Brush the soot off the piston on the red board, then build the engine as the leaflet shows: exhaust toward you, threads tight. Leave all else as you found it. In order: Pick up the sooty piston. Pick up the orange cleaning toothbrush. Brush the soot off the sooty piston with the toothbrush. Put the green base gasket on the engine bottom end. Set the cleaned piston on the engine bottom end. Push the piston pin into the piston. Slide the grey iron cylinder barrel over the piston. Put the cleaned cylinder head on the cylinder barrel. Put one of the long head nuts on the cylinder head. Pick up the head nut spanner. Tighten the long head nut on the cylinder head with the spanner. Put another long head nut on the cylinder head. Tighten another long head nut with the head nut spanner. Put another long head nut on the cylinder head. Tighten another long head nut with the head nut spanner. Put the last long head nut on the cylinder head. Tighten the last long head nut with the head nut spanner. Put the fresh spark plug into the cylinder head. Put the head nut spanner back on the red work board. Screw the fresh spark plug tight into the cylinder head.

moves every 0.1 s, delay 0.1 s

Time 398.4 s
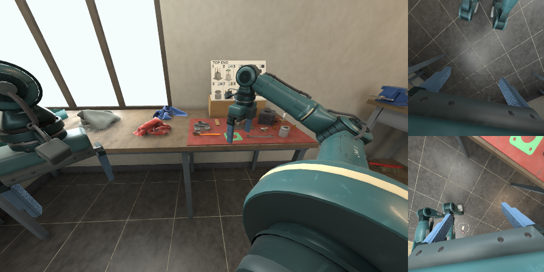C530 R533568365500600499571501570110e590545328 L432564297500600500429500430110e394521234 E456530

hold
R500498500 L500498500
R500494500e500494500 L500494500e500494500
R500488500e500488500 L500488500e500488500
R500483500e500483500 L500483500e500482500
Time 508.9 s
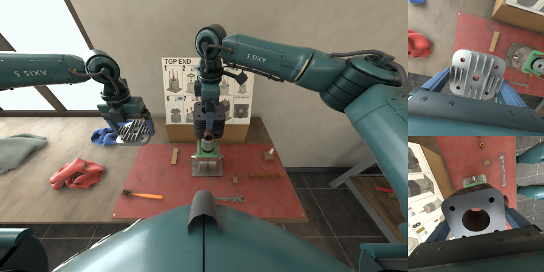C546 R503574343501600500501500400104e570529311 L440585333500600500600500500104e385517282 E500546

hold
hold
R500493498
hold
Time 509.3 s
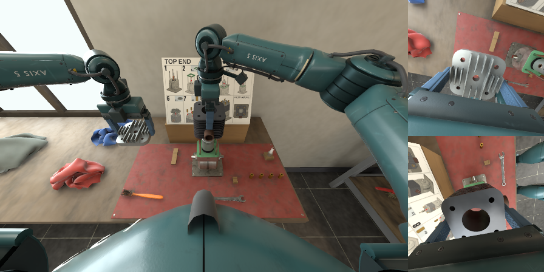C546 R503574343501600500501500400104e570529311 L440585333500600500600500500104e385517282 E500546

hold
hold
R500494499
R500496499500499499500
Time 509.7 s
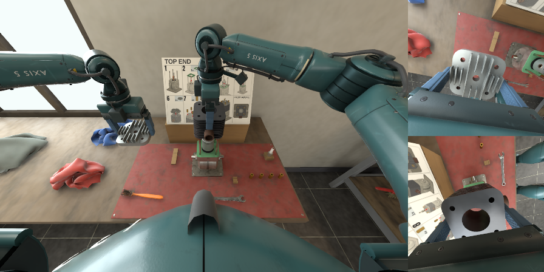C546 R503574343501600500501500400104e570529311 L440585333500600500600500500104e385517282 E500546

R500499499
R500500499
R501499499
R501499499
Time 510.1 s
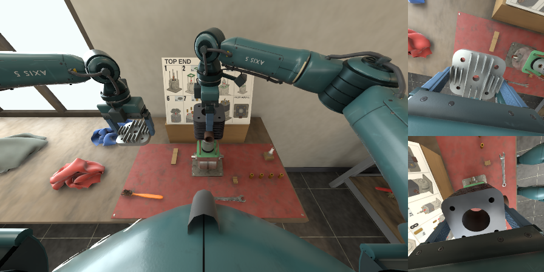C546 R503576343501600500502500400104e570530311 L440585333500600500600500500104e385517282 E500546

R500499498
R500499498
R500499498
R500499499
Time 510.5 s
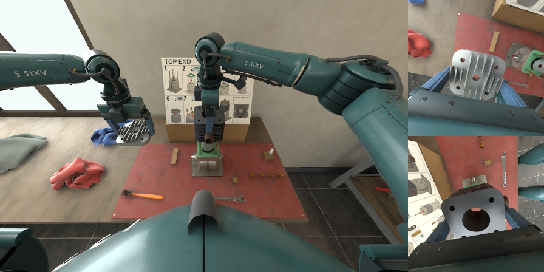C546 R503579343501600500502500400104e570531311 L440585333500600500600500500104e385517282 E500546

R500499498
R500499498
R500499498
R500499499
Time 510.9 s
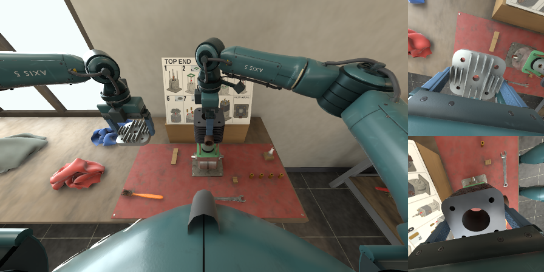C546 R503581343501600500502500400104e571532311 L440585333500600500600500500104e385517282 E500546

R500499499
R500499498
R500499498
R500499498
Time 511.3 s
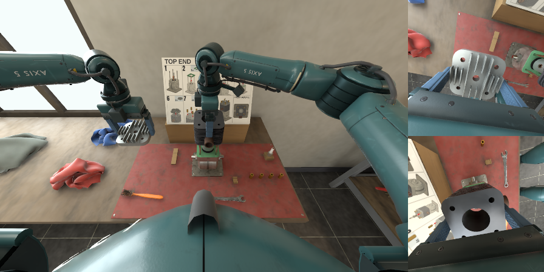C546 R503583343501600500502500400104e571534311 L440585333500600500600500500104e385517282 E500546

R500499498
R500499498
R500499499
R500499499
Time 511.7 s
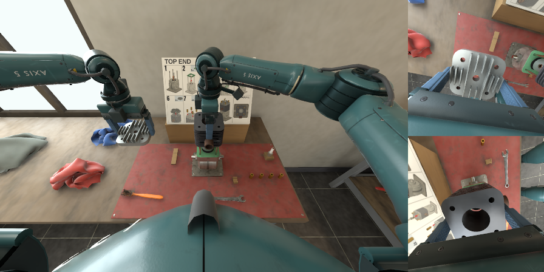C546 R503586343501600500501500400104e571535311 L440585333500600500600500500104e385517282 E500546

R500498498
R500497498
R500497498
R500497499
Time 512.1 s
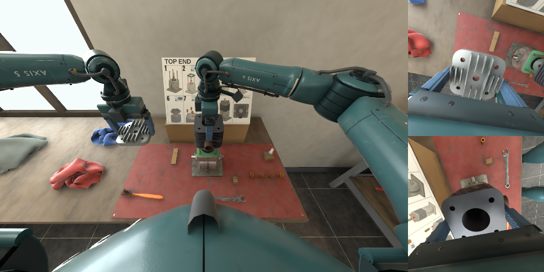C546 R503588343501600500502500400104e571536311 L440585333500600500600500500104e385517282 E500546

R500497499
R500498498
R500498498
R500498499
